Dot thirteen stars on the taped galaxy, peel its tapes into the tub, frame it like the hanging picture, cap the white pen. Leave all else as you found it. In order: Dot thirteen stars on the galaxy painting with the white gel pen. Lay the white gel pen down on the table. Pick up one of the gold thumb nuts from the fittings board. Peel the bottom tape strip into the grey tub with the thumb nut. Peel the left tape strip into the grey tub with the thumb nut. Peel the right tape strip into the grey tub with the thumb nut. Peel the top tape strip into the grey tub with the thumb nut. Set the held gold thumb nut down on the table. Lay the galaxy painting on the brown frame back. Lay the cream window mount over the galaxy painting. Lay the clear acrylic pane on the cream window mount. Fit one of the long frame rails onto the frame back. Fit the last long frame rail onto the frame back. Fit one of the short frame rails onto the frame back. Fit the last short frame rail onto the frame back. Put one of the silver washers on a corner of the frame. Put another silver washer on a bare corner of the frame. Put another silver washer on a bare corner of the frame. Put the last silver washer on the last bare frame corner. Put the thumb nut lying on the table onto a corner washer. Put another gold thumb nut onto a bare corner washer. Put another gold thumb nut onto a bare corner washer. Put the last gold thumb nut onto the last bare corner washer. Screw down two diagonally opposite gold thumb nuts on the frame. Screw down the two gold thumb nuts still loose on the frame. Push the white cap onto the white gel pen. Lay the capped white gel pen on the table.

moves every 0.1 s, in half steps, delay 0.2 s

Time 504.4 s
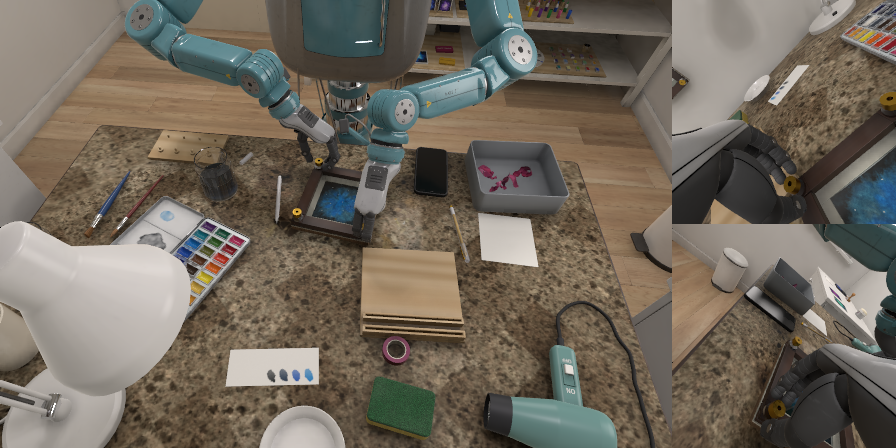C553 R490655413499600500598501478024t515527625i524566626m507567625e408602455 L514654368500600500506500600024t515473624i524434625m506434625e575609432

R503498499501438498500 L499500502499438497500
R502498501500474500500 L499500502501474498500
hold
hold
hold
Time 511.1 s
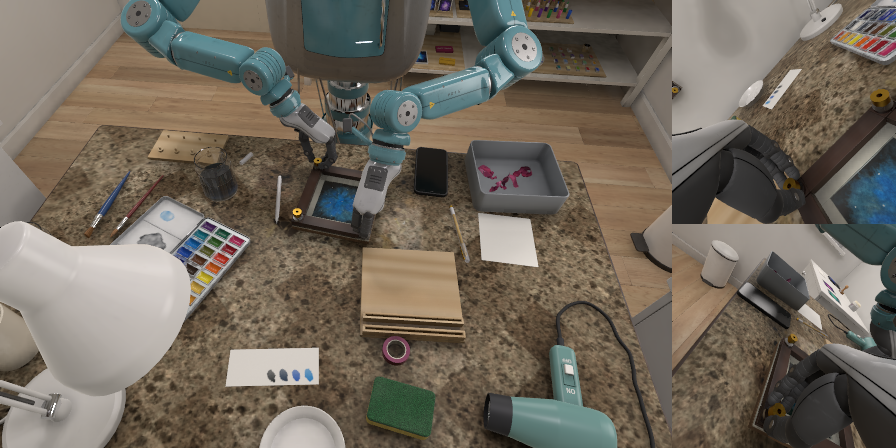C553 R490655414499600500580501441009t514533624i524556625m506559625e405606460 L514654368501600500546499589009t517466624i524442625m506441625e586603431

R499500497500588500500t503512497 L502500497499586502500i498506498
R500500500500586500500 L503498495500584500500
R500498500500584500500 L500498496500584500500
R500500500499582502500 L500500496502582501500
R500500500501574503500 L499498497502574501500
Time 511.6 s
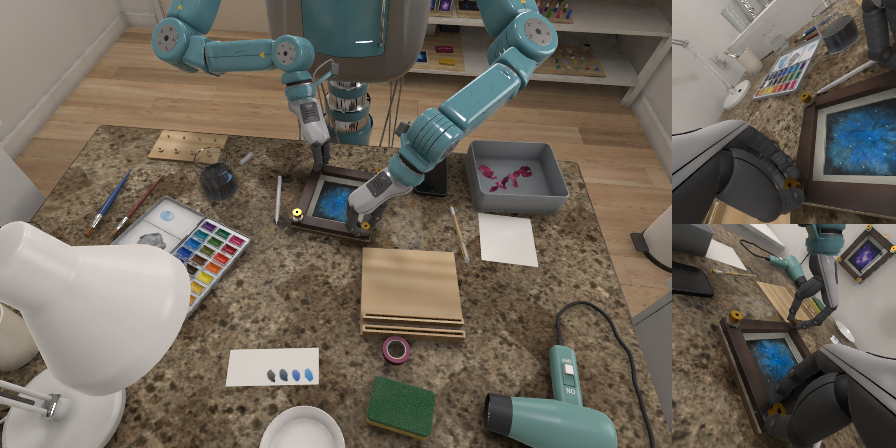C553 R490655413500600500521500402009t515533624i524556626m506558625e416617462 L514654368501600500593499537008t517465624i524442625m506442625e584597427

R499500502502546501500e545512493 L500498500499544502500
L500498500500516500500
Rt501509497i499493497m500494498 Lt497488496i498508497m500505498
Rt501510497
Rt501508498i499495498m500495498 Lt498492497i499506498m500504498
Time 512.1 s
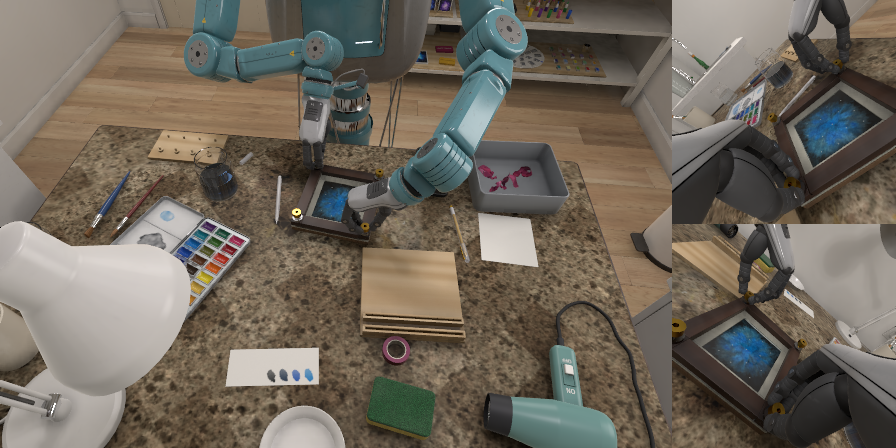C553 R490655413501600500471500404009t515533624i524556626m506558625e429623462 L514654367500600500599500488008t517465624i524441626m506442625e568594423

R501500503499496502500t500502499i499499500m500499499 L500498500500498500500t500498499i500502499m500501499
R502500504500494500500t500499500i499501500m500501499 L499498502500494500500t501501500i500499500m500500499
R502500504502492501500t500499500i499501500m500501500 L499498502500492500500t500501500i500498500m500499500
R501500503502484501500t500498500i500502500m500502500 L499500502500484500500t500502500i500498500m500498500
R500500500500454500500t500497500i500502500m500502500 L500500500500456500500t500502500i500498500m500498500
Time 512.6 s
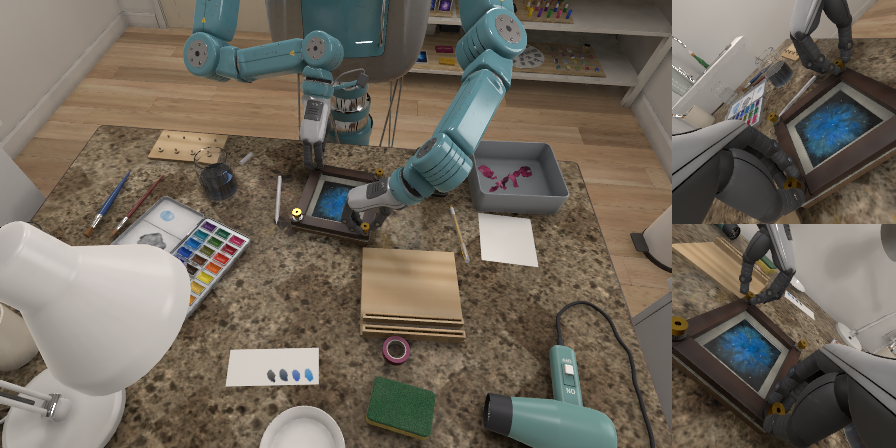C553 R490655413500600500474500404012t515532624i524558626m507560625e429623462 L514654367500600500600500491011t517467624i524440626m506441625e570594423

R500500500500426500500t500494500i500508499m500506499 L502500501500426500500t500506500i500494500m500493500e585514519
R500500500500414500500t500496500i500509499m500506500 L501500503500414500500t499505500m500494500
R500500500501414498500t500498500i500506500m500504500 L498500503500414500500t499503500m500496500e555512519
R498498499501416498500i500502500 L498500503502416501500t499501500i499499500
R498498499501416498500e447444487 L499500502501416503500t499500500
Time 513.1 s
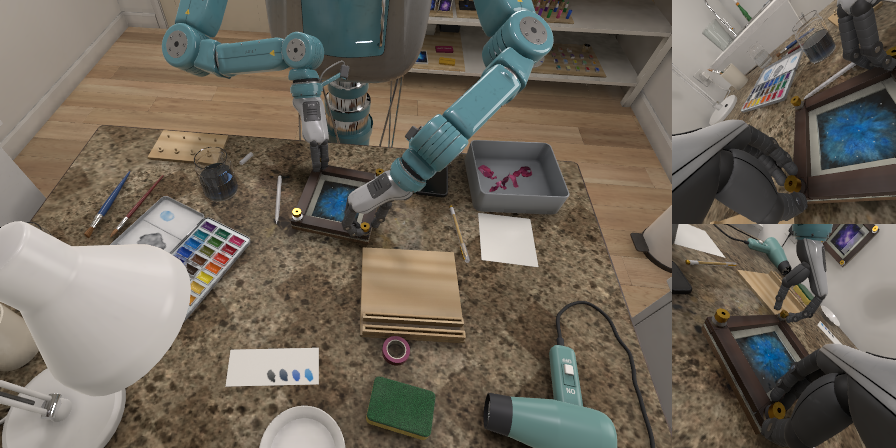C553 R490655414499600500527500404024t515527624i524566625m507566625e413615462 L514654367501600500590499543024t516472624i524434626m506434625e586597428

R498498499500414500500i500499500 L498500499499412502500
R498500499500408500500 L497502501498408499500
R499500497501404498500 L498500499498404499500
R498500496501404498500 L499498497500402500500
R499498497501404498500 L498500499500402500500
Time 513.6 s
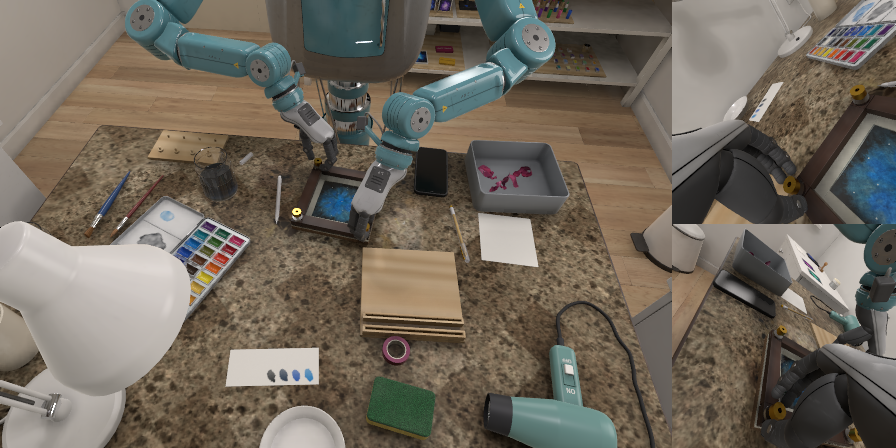C553 R490655414499600500584501445025t515527624i524566625m507567625e405604458 L514654368500600501541499591024t515473624i523433626m506434625e585602430

R501498498501404498500 L498500499499402497500
R501498498501420498500 L500500500499420497500
R503498499501456498500 L501500503501456498500
hold
hold
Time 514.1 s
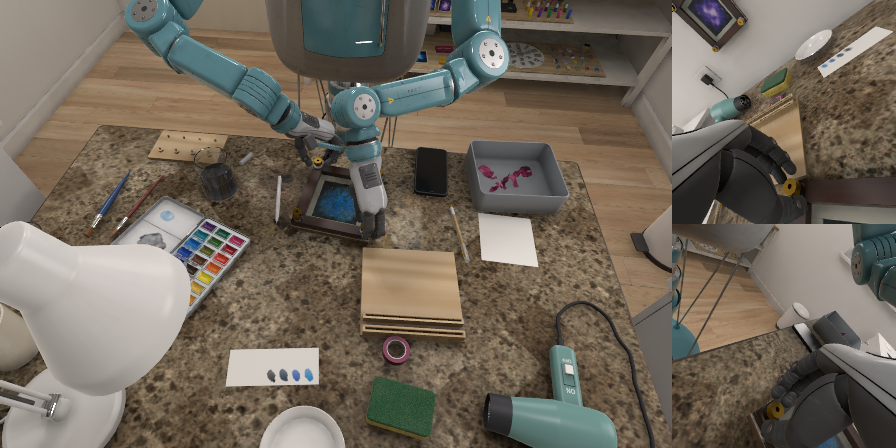C553 R489655413500600501596500529024t515527624i524566625m507567625e414598448 L514654368500600500456500590024t515473624i523433626m506434625e565607430

hold
hold
hold
R498502499
hold
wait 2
